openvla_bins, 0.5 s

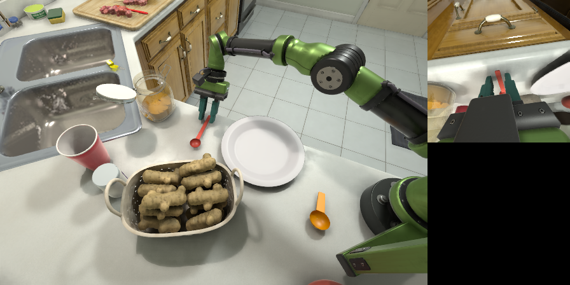R -22 -84 669, -17 86 48, 93 30 -20, 28. Camera 533, 0 -54 -84

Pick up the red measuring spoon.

128 128 128 128 128 128 5
